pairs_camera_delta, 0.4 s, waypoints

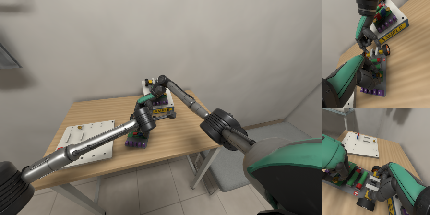R -100 46 643, -7 94 33, -99 -10 7, 36, tips 16 12 125, 15 83 125, 6 43 75, -10 40 66, -21 39 59. L -77 123 551, -2 77 63, 35 60 -72, 4, tips 15 -34 124, 16 -62 125, 6 -44 72, -10 -40 64, -21 -40 58. Base. Head -24 34. Camera 1346, 4 -78 -63

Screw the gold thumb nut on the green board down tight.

R: position x=+0 y=+8 z=+5 rotation rx=-0.2 ry=-0.3 rz=+0.5 grip=-3 thumb thumb_x=-3 thumb_y=+2 thumb_z=-1 index index_x=+1 index_y=-1 index_z=+0 middle middle_x=+0 middle_y=+0 middle_z=+0 ring ring_x=+0 ring_y=+1 ring_z=+0 little little_x=+0 little_y=+0 little_z=+0 | L: position x=+0 y=-1 z=+1 rotation rx=-0.9 ry=+19.6 rz=+16.4 grip=-4 thumb thumb_x=+2 thumb_y=-8 thumb_z=-2 index index_x=+0 index_y=+7 index_z=-2 middle middle_x=+0 middle_y=+0 middle_z=-5 ring ring_x=+0 ring_y=+0 ring_z=-4 little little_x=+0 little_y=+0 little_z=-3 | base forward=+0 left=+0 turn_left=+0.0 | head pan=+0.1 tilt=+0.0
